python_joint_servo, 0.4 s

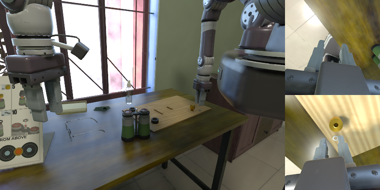R joints 50 44 41 102 -3 -6 -91, 238 -399 61, 0 1 -100, 70 -72 -1, 24. L joints 14 30 30 85 1 36 0, 466 289 226, -1 -1 -100, 26 -97 0, 36. Torso joints 789. Base. Camera 133 481 382, 44 -84 -33, -88 -47 3
right.servo_j([0.872, 0.765, 0.708, 1.777, -0.046, -0.100, -1.595])
right.gripper.move(0.024)
left.servo_j([0.248, 0.518, 0.525, 1.479, 0.009, 0.626, 0.007])
left.gripper.move(0.036)
torso.move(0.789)
base.move(0.000, 0.000, 0.000)

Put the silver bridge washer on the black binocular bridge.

right.servo_j([0.905, 0.853, 0.708, 1.703, 0.016, -0.118, -1.690])
left.servo_j([0.248, 0.518, 0.525, 1.479, 0.008, 0.626, 0.008])
